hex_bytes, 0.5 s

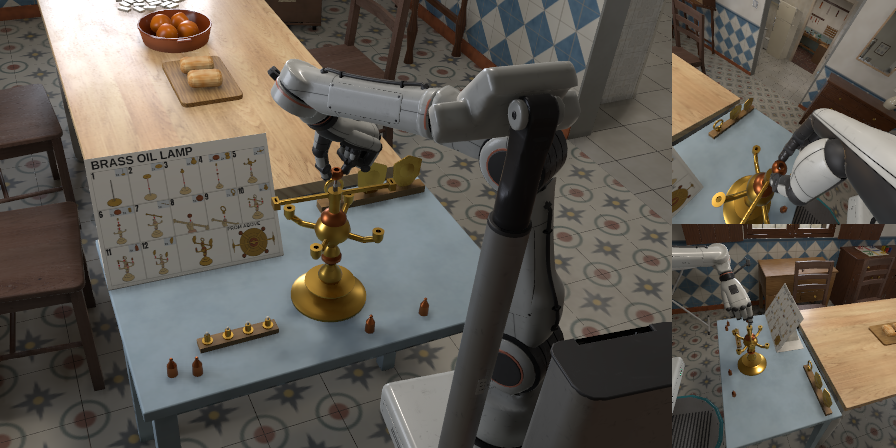R 49 871 1298, -10 98 16, 85 0 52, 12, tips 21 42 176, 22 88 178, 10 64 89, -14 60 80, -31 59 72. Camera 1975, 3 62 79, 100 -5 0

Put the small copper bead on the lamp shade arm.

7E8805893800800800FFF800800800800800800800800800800800800800800800
